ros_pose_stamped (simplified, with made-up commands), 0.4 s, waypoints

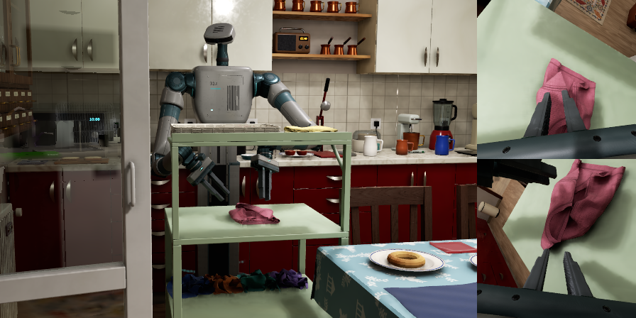R 558 -80 874, 4 69 -73, 42 -67 -61, 30. L 697 67 888, 46 -11 -88, 47 -82 34, 23. Base. Camera 2793 -467 1301, -97 20 -12, 20 98 1
right_pose: {position: {x: 0.5576, y: -0.0800, z: 0.8741}, orientation: {x: -0.908, y: -0.195, z: -0.096, w: 0.358}}
right_gripper: {position: 0.0297}
left_pose: {position: {x: 0.6973, y: 0.0672, z: 0.8882}, orientation: {x: 0.930, y: 0.278, z: 0.210, w: 0.120}}
left_gripper: {position: 0.0230}
base: {forward: 0.0000, left: 0.0000, turn_left: 0.000}

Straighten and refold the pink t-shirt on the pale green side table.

right_pose: {position: {x: 0.5414, y: -0.0592, z: 0.8492}, orientation: {x: -0.887, y: -0.002, z: -0.068, w: 0.457}}
left_pose: {position: {x: 0.7337, y: 0.0563, z: 0.8625}, orientation: {x: 0.961, y: 0.101, z: 0.255, w: 0.027}}
base: {forward: 0.0000, left: 0.0001, turn_left: 0.000}
